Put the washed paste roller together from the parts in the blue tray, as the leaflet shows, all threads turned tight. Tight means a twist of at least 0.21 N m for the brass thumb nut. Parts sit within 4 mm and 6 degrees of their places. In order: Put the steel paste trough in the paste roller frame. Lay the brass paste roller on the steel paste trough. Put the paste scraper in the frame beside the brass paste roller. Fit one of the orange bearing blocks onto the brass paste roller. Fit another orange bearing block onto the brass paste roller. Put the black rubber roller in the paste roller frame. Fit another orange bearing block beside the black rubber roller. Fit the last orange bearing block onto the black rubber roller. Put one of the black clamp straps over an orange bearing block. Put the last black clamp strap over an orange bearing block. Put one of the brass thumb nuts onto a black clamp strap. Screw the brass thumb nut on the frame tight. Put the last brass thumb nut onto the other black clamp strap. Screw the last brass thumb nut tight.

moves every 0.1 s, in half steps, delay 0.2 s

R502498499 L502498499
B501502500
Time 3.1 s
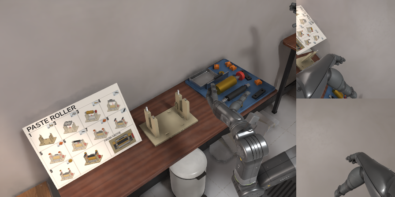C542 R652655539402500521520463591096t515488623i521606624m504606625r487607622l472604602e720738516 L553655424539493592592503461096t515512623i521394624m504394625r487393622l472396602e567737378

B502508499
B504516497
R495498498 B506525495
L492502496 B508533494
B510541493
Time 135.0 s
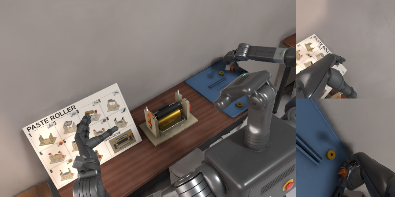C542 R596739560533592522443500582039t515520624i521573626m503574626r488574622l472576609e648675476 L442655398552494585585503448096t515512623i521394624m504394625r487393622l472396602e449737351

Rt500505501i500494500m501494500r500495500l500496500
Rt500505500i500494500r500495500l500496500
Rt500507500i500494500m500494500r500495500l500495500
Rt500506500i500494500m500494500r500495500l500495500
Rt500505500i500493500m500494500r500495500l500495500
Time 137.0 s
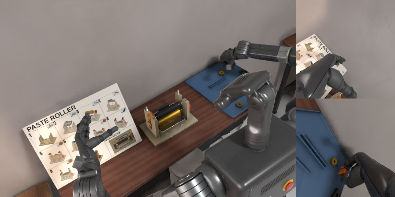C542 R585728548528592529428500569023t515528624i521565626m504566625r488558622l472560609e653673473 L442655398552493585585503448096t515512623i521394624m504394625r487393622l472396602e449737351

R424448419498456501500
R424448417498456501500
R424448419498456501500
R424448419500456500500
R424448419500456500500e480472505
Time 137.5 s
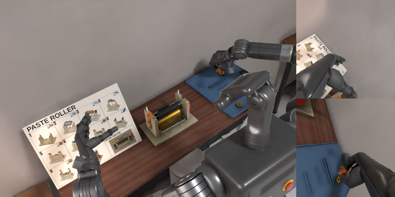C542 R566716529516592537408500539023t515528624i521565626m504566625r488558622l472560609e653669472 L442655398552493585585503448096t515512623i521394624m504394625r487393622l472396602e449737351

R424450419498458501500
R425452420498458501500i499493498
R425454420498458501500
R427460420498456501500
R424468419498456501500e454474514
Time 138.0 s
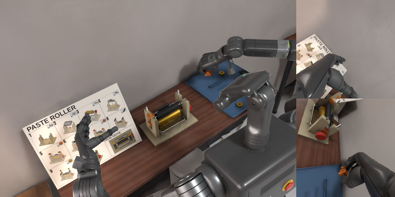C542 R547704510502592540400501504023t515528624i521565626m504566625r488558622l472560609e646663474 L442655398552493585585503448096t515512623i521394624m504394625r487393622l472396602e449737351

R425476420501456502500
R425482420501456502500
R428490422498456501500
R428496424498458501500e438492518
R432508429498460501500
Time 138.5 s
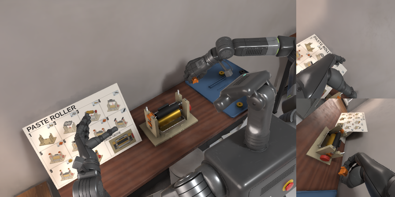C542 R529699490487592538405501467023t515528624i521565626m504565625r488558622l472560609e634658478 L442655398552493585585503448096t515512623i521394624m504394625r487393622l472396602e449737351

R442518438501466502500
R462526458501478502500
R484528480
R501520496498498501500
hold
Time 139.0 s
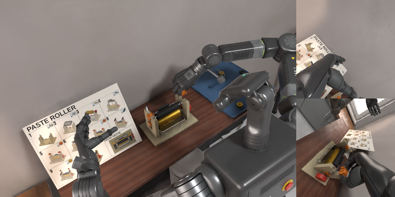C542 R516703478479592534416500447023t515528624i521565626m504565625r488558622l472560609e623659481 L442655398552493585585503448096t515512623i521394624m504394625r487393622l472396602e449737351

hold
hold
R502498499
hold
hold
R504498501
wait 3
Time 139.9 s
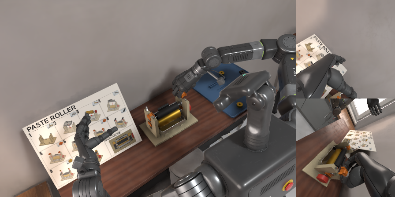C542 R516705477479592533416500446023t515528624i521565626m504565625r488558622l472560609e623660482 L442655398552493585585503448096t515512623i521394624m504394625r487393622l472396602e449737351

R502500499503500497500
R500502500504500494500t500508498
R499510498504502494500
R499518498
R502528499502500499500e498500501
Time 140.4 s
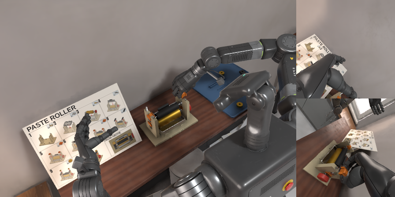C542 R516706478481592535416503447023t515528624i521565626m504565625r488558622l472560609e622659482 L442655398552493585585503448096t515512623i521394624m504394625r487393622l472396602e449737351

R504534501
R504530499
R504522499
R502510499
hold
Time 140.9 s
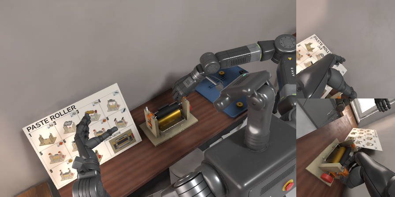C542 R516713477482591536416504447023t515528624i521565626m504565625r488558622l472560609e621661482 L442655398552493585585503448096t515512623i521394624m504394625r487393622l472396602e450737351

hold
hold
Rt500504499i500497499m500499499
Rt501500500i500499500m500499500
Rt500499500i500501500m500501500r500501500l500501500
Rt500499500i500502500m500502500r500502500l500502500
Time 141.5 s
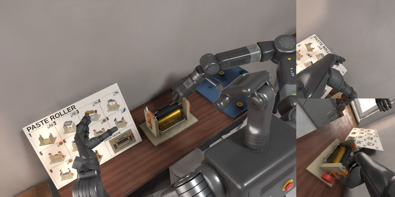C542 R516713477482591536416504447024t515527624i521565626m504566625r488559622l472560609e621661482 L442655398552493585585503448096t515512623i521394624m504394625r487393622l472396602e450737351

Rt500498500i500503500m500503500r500503500l500503500
Rt500497500i500503500m500503500r500504500l500504500
Rt500497500i500505500m500503500r500509500l500508500
Ri500503500r500509500l500509500
Rr500507500l500508500
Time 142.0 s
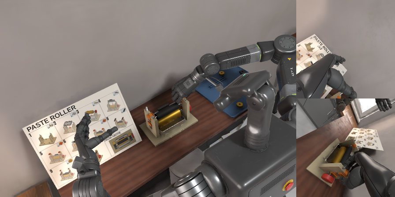C542 R516713477482591536416504447031t515523624i521569626m504569625r488564622l473566610e621661482 L442655398552493585585503448096t515512623i521394624m504394625r487393622l472396602e450737351

hold
R504492499
R504480499
R507456502
R512430504
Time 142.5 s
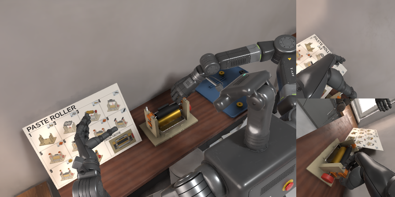C542 R516712477482591536416504447033t515523624i521571626m504570625r488571622l473574610e621661482 L442655398552493585585503448096t515512623i521394624m504394625r487393622l472396602e450737351

R537430508497500499500t500496500i500505499m500505500r500505500l500504500
R572456517495498498500t500490500i500510499m500511500r500510500l500510500e565502485
R605492526492498496500t500485500i500515500m500515500r500512500l500514500e591526482
R617516531492496496500t500483500i500516500m500517500r500514500l500513499e598538478
R619528530490496495500t500482500i500517500m500517500r500517500l500512497e601546473
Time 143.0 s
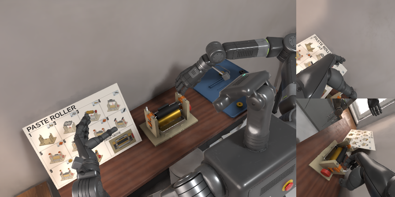C542 R528701481482593534416503446052t515514624i521581625m504581625r488580622l472584610e632660480 L442655398552493585585503448096t515512623i521394624m504394625r487393622l472396602e449737351

R618530528490496495500t501486500i500516500m500516500r500518499l500513494
R616532529492498494500t501489500r500512499
R616532529492498494500l499507497
R617532531492498494500r500502500
R617530531492496494500
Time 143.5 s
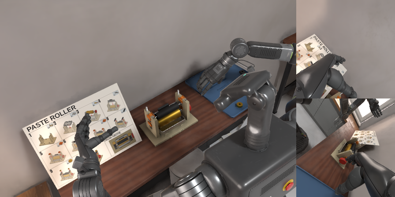C542 R553708487484595527417502444095t515492624i521602625m504602626r488602621l473598605e651670474 L442655398552493585585503448096t515512623i521394624m504394625r487393622l472396602e449737351

R617532531492496494500
R617532531492496494500
R617532531492498494500
R616530529492498494500
R617532531492498494500
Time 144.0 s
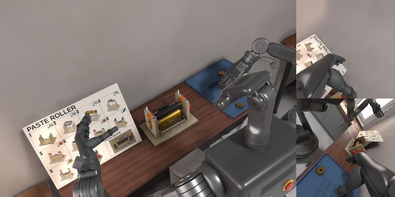C542 R582716494487597520419501441095t515492624i521601626m504602625r487603621l472602604e667679462 L442655398552493585585503448096t515512623i521394624m504394625r487393622l472396602e449737351

R614532529492496494500
R610532529492496494500
R603532527492498494500
R578532521494498496500
R545532514
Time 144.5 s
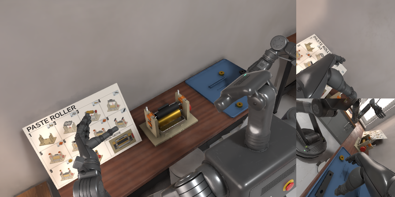C542 R612724502490599512421499439095t515491624i521601626m504602625r487603621l472602604e676684452 L443655398552493585585503448096t515512623i521394624m504394625r487393622l472396602e449737351

R517524505
R503512501
R498502501499500498500
hold
hold
